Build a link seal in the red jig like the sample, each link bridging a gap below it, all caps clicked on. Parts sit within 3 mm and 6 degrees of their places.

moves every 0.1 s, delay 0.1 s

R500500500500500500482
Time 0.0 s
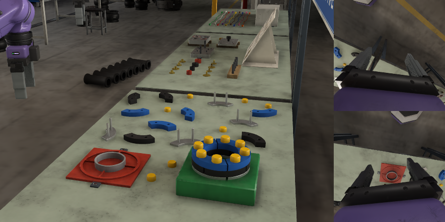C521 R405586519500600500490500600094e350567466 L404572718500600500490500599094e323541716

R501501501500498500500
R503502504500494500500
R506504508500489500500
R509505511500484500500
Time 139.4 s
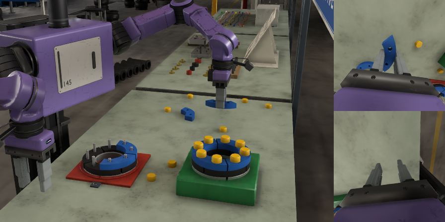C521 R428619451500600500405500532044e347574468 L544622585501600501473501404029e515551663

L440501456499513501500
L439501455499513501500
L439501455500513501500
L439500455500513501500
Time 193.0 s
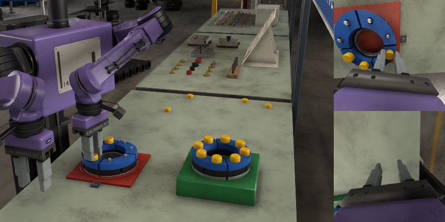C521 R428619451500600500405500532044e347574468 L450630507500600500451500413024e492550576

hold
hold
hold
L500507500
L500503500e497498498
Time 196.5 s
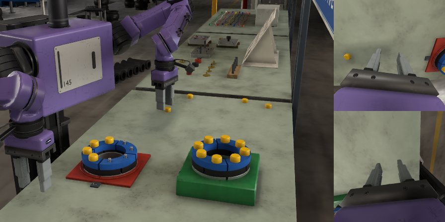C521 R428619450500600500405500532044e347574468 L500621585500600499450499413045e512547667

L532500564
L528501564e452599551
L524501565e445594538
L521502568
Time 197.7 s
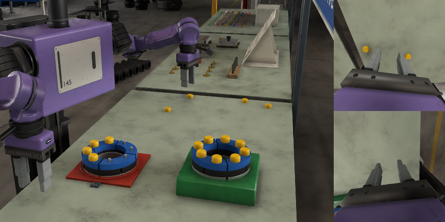C521 R428619451500600500405500532044e347574468 L521623652501600499450499413045e459595702

L508531553
L506535539
L503531523
L501522511
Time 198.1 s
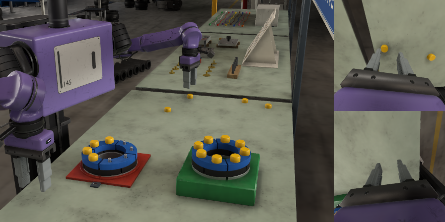C521 R428619451500600500405500532044e347574468 L524632670500600499450499413045e448596701

L500511504
hold
hold
hold
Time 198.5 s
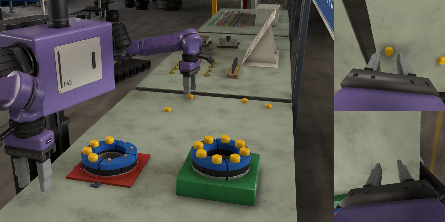C521 R428619451500600500405500532044e347574468 L524637673501600500450500413045e446598701

hold
L501504501500500501500
L501509501
L501513501
L501515500
L500512500
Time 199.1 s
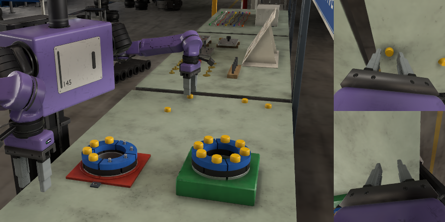C521 R428619451500600500405500532044e347574468 L524640673500600500450500413045e446599700

L500509500
hold
hold
L500501500
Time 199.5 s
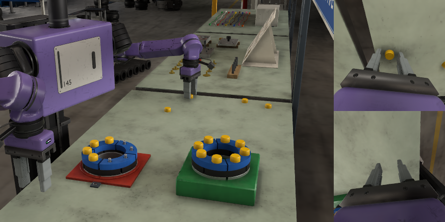C521 R428619451500600500405500532044e347574468 L525643673500600500450500413045e446600700

L500501500500500500460
L500500500500500500460
L500500500500500500472
hold
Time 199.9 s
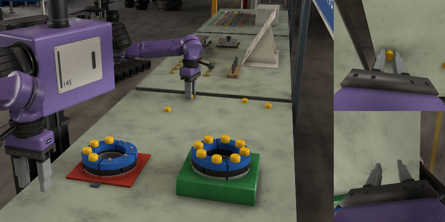C521 R428619451500600500405500532044e347574468 L525643673500600500450500413025e446600700

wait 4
L499491500
L499480498
L498465490e508491504
L497455479
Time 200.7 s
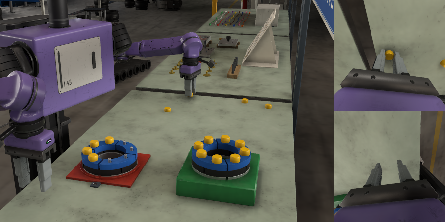C521 R428619451500600500405500532044e347574468 L524638672500600500450500413025e447598701

L495454463
L492459449
L490470438
L489479432
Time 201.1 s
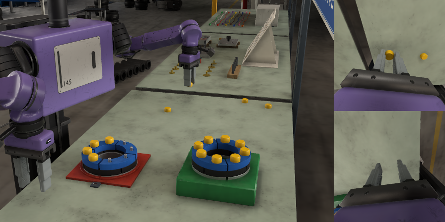C521 R428619451500600500405500532044e347574468 L522624658500600500450500413025e456594702

L489487429
L488493427
L487497427
L486499427
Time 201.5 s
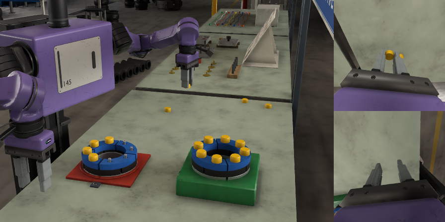C521 R428619451500600500405500532044e347574468 L519621634500600501450501413025e474592699

L483499428
L481499429499500499500
L478499431
L476500432e554401455
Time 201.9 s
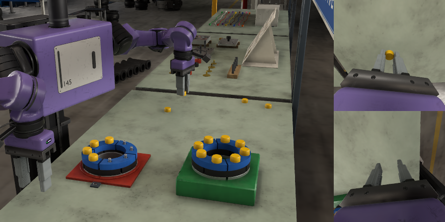C521 R428619451500600500405500532044e347574468 L513620611501600502449502414025e496578691

L472501432
L468501431
L466501430
L466501431
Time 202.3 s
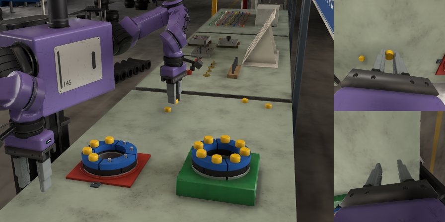C521 R428619450500600500405500532044e347574468 L504620589502600502450503413025e510548670

L465501431
L465501432
L465500432
L465500432
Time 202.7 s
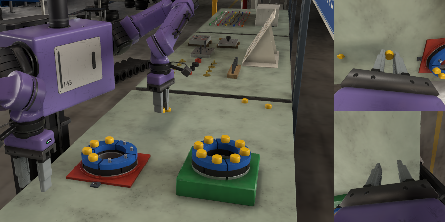C521 R428619450500600500405500532044e347574468 L493621567501600502450502413025e517539642

L465500432
L465500432
L466500432
L466500432
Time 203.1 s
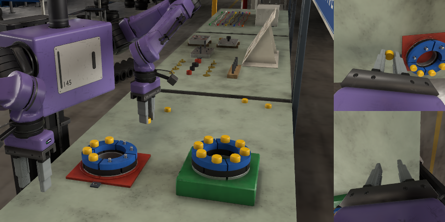C521 R428619450500600500405500532044e347574468 L484621548501600501450502413025e516538623

L466501432
L466502432
L466503432498500501500
L468504434
